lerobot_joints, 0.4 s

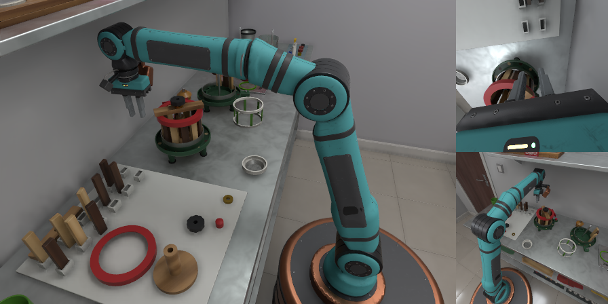R joints 34 17 71 0 92 83, 694 -426 1036, 0 -1 -100, 89 -45 0, 25. Base. Camera 600 414 1499, -18 -76 -62, -97 25 -2
{"j1.pos": 33.9, "j2.pos": 16.5, "j3.pos": 71.2, "j4.pos": -0.4, "j5.pos": 91.9, "j6.pos": 83.0, "grip.pos": 23, "forward.pos": 0.0, "left.pos": 0.0, "turn_left.pos": 0.0}

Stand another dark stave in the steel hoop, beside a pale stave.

{"j1.pos": 25.7, "j2.pos": 17.9, "j3.pos": 71.7, "j4.pos": 0.0, "j5.pos": 90.2, "j6.pos": 99.9, "grip.pos": 23, "forward.pos": 0.1, "left.pos": -0.2, "turn_left.pos": 0.0}
